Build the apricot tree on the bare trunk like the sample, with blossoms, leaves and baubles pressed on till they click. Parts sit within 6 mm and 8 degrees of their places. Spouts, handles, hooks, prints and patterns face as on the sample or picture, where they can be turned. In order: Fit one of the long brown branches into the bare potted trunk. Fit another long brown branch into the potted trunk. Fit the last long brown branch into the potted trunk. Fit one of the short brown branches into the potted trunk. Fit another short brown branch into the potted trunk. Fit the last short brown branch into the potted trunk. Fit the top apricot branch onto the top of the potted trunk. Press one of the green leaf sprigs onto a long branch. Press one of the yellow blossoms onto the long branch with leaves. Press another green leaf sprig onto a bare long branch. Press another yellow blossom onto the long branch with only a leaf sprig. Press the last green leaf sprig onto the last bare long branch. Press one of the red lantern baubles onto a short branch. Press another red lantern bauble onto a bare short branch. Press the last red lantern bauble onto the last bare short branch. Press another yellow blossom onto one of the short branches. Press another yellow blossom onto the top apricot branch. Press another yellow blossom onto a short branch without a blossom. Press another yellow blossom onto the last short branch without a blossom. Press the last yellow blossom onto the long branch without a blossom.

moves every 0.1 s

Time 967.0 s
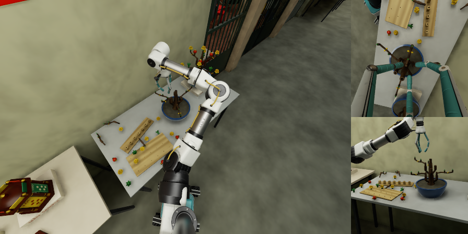C558 R484671414505600501451501587040t500474700i523513700m477513700e548614353 E417558

R442523475496517502500
R443528475496518503500
R444530475496519503500
R445531475496520503500
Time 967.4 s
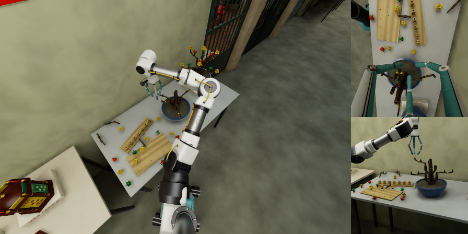C558 R463680404502600495473505596040t500474700i523513700m477513700e540615358 E417558

R445531476496521502500
R445532476495521502500
R446533476495521502500
R447533476494522502500e467531522
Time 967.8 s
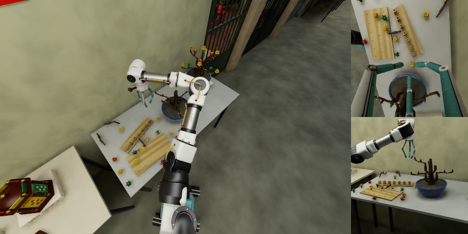C558 R444691396499599490497510599040t500474700i523513700m477513700e529620365 E417558

R447533476494522501500e466538522
R447533476494522501500
R446534476494522500500
R447533476494522500500
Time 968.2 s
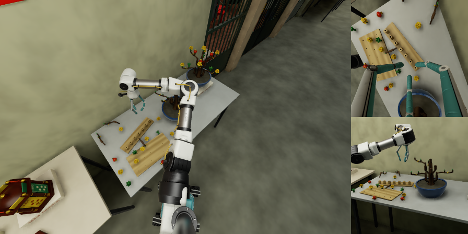C559 R425703388495599484522517596040t500474700i523513700m477513700e517632372 E417558

R447533476494521500500
R448532477494521500500e453598509
R448532477494520499500e445598501
R447531477494520499500e443584492
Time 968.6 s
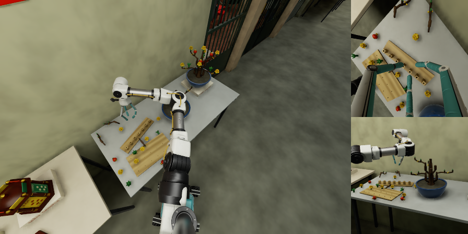C559 R407714380491597478545524586040t500474700i523513700m477513700e502662375 E417558

R446530475494519498500
R445529474494518498500
R446529475495517498500
R445529475495516498500
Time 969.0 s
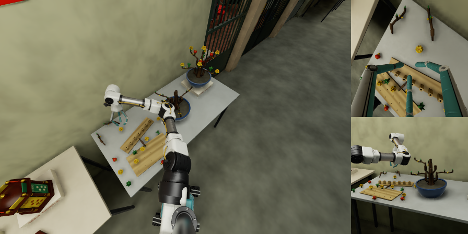C559 R391723373489596473561528574040t500474700i523513700m477513700e483681370 E417558

R444529475495516498500
R444527474495515498500
R444526474495514498500
R443523474496511499500
